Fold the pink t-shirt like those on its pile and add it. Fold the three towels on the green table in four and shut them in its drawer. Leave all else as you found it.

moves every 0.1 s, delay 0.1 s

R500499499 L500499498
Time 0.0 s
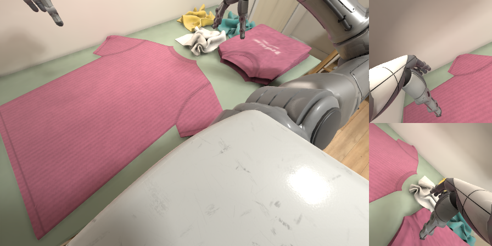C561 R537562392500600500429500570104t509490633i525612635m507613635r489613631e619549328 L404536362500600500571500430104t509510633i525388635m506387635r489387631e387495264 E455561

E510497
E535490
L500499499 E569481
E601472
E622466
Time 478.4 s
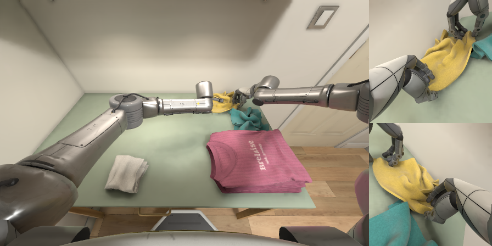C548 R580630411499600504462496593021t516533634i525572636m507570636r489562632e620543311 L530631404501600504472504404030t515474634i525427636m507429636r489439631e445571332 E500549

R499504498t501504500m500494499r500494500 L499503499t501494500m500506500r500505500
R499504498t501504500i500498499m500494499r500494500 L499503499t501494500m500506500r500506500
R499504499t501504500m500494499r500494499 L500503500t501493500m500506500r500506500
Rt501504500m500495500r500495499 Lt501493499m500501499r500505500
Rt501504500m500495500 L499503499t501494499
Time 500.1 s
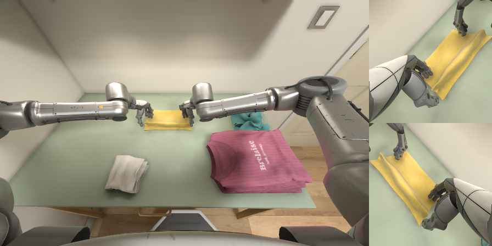C549 R500624370501599486466514593062t512512634i525590635m507590635r488590631e594553328 L443624371500599485466486407062t512488634i525410636m506410635r489410631e364552302 E500549

hold
hold
R500494499502500500500 L500495499501500500500
R500489498504500500500 L501489497503500500500
R501484496506500500500 L501483496506500500500
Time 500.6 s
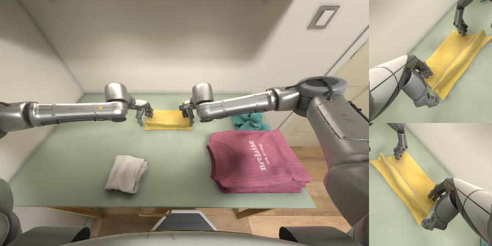C549 R500622370501599488466511593062t512512634i525590635m507590635r488590631e594553328 L443622370500599488466489407062t512488634i525410636m506410635r489410631e363552301 E500549

R501480495507499500500 L501480495507500500500
R502478494509500500500e506493498 L498479494509500500500
R503479494509500500500e506492498 L496479494509500500500
R505482493509500500500e507495497 L493481494509500500500
R505484494508500500500 L490484494508500500500
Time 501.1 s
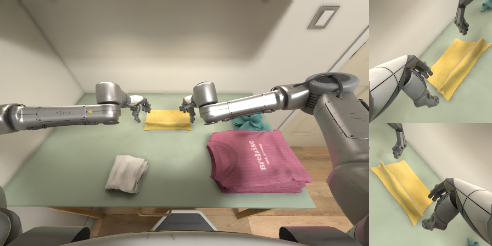C549 R501612368501600504466497594062t512512634i525590635m507590635r488590631e597549327 L441612369500600504466503406062t512488634i525410636m506410635r489410631e358550295 E500549

R506489495506500500500 L490489495506500500500
R505492497504500500500 L493492497504500500500
R503496498 L497496498
hold
hold
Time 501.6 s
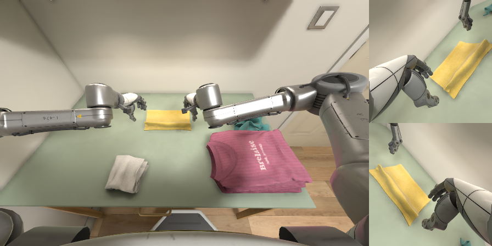C549 R503609368501599510466490594062t512512634i525590635m507590635r488590631e600549326 L438609368500599510466510406062t512488634i525410636m506410635r489410631e355549290 E500549

L500499499
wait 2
R500499499501496500500 L503499499501503501500
R498500498501493499500 L505499498501507501500
R497500498501490498500 L507500498501511501500
R496500498501487498500 L507501498502513502500
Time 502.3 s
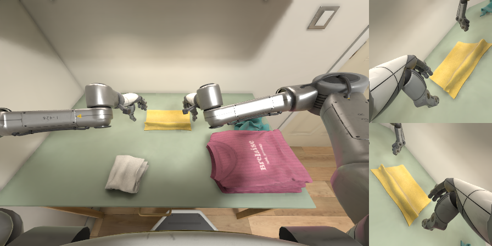C549 R502609367501599511461490592062t512512634i525590635m507590635r488590631e600549326 L439609368500599511461510408062t512488634i525410636m506410635r489410631e355548290 E500549

R496501498502485498500 L508501498502515502500
R496502498502484498500 L509501498502516502500e502492504
R495503497502483498500 L509502499502516502500
R494503497502483499500e501493500 L509503499502517502500
R495504497501483499500e501492500 L509504499502517502500
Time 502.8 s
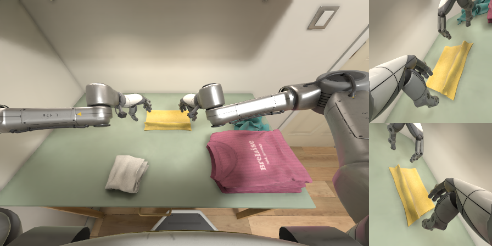C549 R499610367502599515435490576062t512512634i525590635m507590635r488590631e602546325 L443611367499599515436511424062t512488634i525410636m506410635r489410631e356545292 E500549

R495504498501483498500 L508504500502517502500
R495504498502484498500 L508503500502516502500
R495505498502484498500 L508505500501516503500
R495506499501483498500 L508506500501516503500
R495508500501483497500 L507507501501517503500
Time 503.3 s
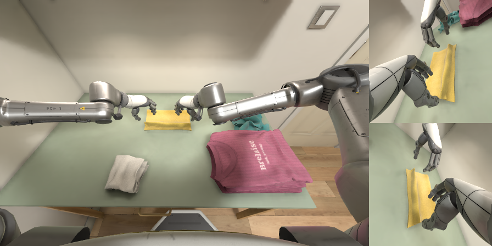C549 R496613366501598518415491552062t512512634i525590635m507590635r488590631e601542326 L447613368499598518415509448062t512488634i525410636m506410635r489410631e359540296 E500549

R494509500501484497500 L507509501501517503500
R494510501501484497500 L506510501501516503500
R495510501501485497500 L506510501501515503500e516486518
R496509502501487498500 L505508502501513503500e514488516
R498507501501490499500 L504506501501510502500e511492512
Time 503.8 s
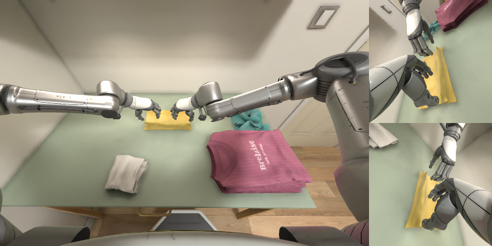C549 R493618367501598520403496525062t512512634i525590635m507590635r488590631e595536328 L450619369500598520403505475062t512488634i525410636m506410635r489410631e365533303 E500549

R498504500500493499500 L503504500501507502500e510494510
R499502499500497499500 L502502499e506498506
hold
hold
R501499499
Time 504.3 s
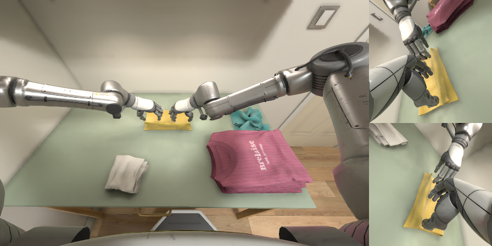C549 R492620368501598521402497517062t512512634i525590635m507590635r488590631e592534329 L451620370500598521401504483062t512488634i525410636m506410635r489410631e367532305 E500549

L501500499
R501502500 L501502500
R500505500 L501505500
R500508502 L501507502
R501509504 L501509504
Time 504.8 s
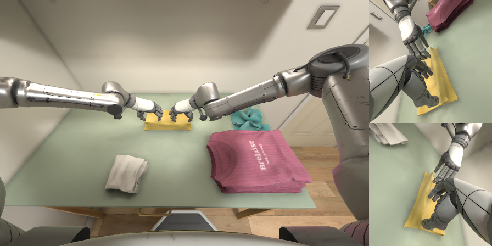C549 R492622368501598521402497517062t512512634i525590635m507590635r488590631e592535330 L451622371500598521402503483062t512488634i525410636m506410635r489410631e367533306 E500549

R501509507 L501509507
R501509509 L500509509
R501509510 L501509509
R501508510 L501508510
R501505511 L501505511
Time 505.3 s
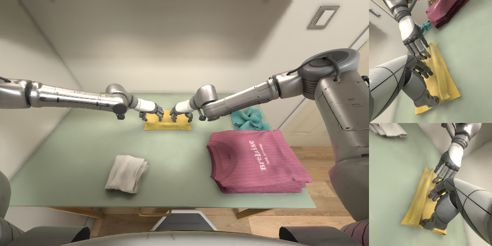C549 R492628373501598520402497517062t512512634i525590635m507590635r488590631e589538331 L451628376500598521402503483062t512488634i525410636m506410635r489410631e370536310 E500549

R500502512 L501502512
R500500513 L500499513500500500500
R501500514 L501499513
R501499513 L501499513
R501499513 L501499514e510505509
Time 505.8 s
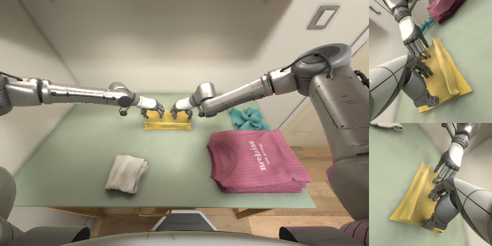C549 R492629381501598520402497517062t512512634i525590635m507590635r488590631e584534332 L451629383500598521401504483062t512488634i525410636m506410635r489410631e374539313 E500549

R500499514 L501498514e510505509
R500500513e487494503 L501499513e509506508
R500499513500500500500e475481504 L500499513
R501499512 L501499513
R500498513 L500498513
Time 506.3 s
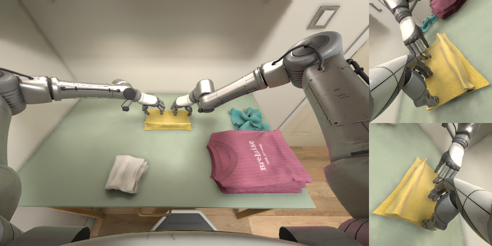C549 R492629389500598520401497517062t512512634i525590635m507590635r488590631e574527334 L451629391500598520401504483062t512488634i525410636m506410635r489410631e377541316 E500549

R501500512 L501499513
R501498512 L501499512
R501498510 L501499510
R501498506 L501498507
R501499503 L501498504
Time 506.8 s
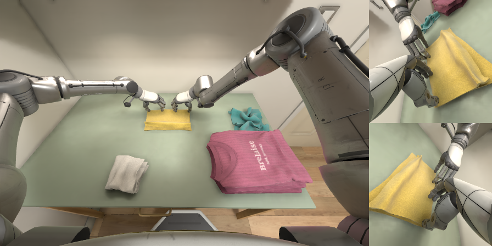C549 R492629395500598520401497517062t512512634i525590635m507590635r488590631e560519335 L451629397500598521402504483062t512488634i525410636m506410635r489410631e381544318 E500549

R501499501 L501499502
hold
hold
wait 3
R501500497
hold
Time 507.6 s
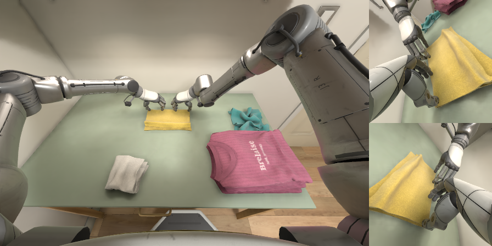C549 R492629396501598520402497517062t512512634i525590635m507590635r488590631e559519335 L451629398500598521402504483062t512488634i525410636m506410635r489410631e381545319 E500549

R501500497
hold
hold
R500495500 L501494501
R500489503 L501488503
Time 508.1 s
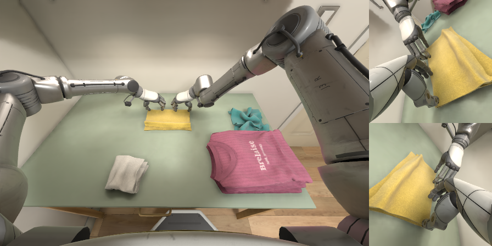C549 R492629395501598520402497517062t512512634i525590635m507590635r488590631e558518335 L451629398500598521402504483062t512488634i525410636m506410635r489410631e381544319 E500549

R500483504 L501482505
R501479503e491487497 L500479504500499500500e503491503
R503477499500503501500e507490497 L499477501500496499500e499485499
R505478496500506501500 L498476497500492498500
R508480490500507502500 L494477492500489498500
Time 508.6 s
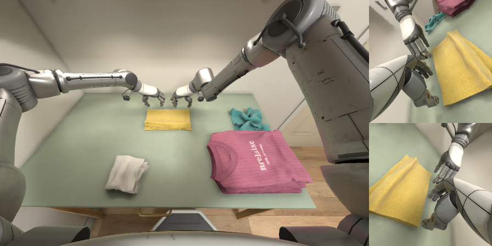C549 R492619397501598520402497520062t512512634i525590635m507590635r488590631e560511332 L451619400500598521402505479062t512488634i525410636m506410635r489410631e380537317 E500549

R509480486500507502500 L489479488500489498500
R510483482500507502500 L487482485500490498500
R510486482500506501500 L488485484500491498500
R509490484500504501500 L490489485500493499500
R506492487500503501500 L492493488500495499500
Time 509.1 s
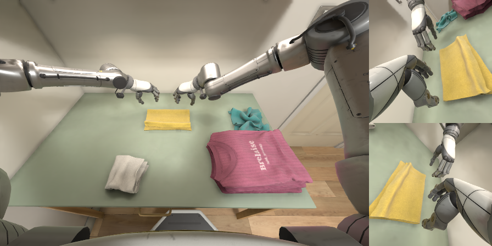C549 R496611391501598521405494531062t512512634i525590635m507590635r488590631e581516330 L445610394500598521408508463062t512488634i525410636m506410635r489410631e373528311 E500549

R503496492 L496496493
hold
hold
hold
hold
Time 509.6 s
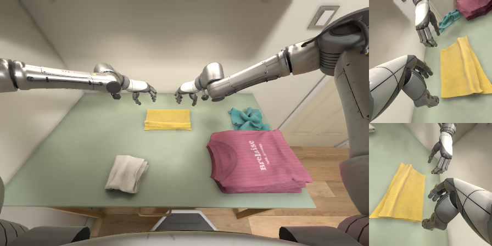C549 R498609388501598521406494533062t512512634i525590635m507590635r488590631e587518329 L443609391500598521409509459062t512488634i525410636m506410635r489410631e370526308 E500549

hold
hold
R500498499 L501499498
hold
hold
hold
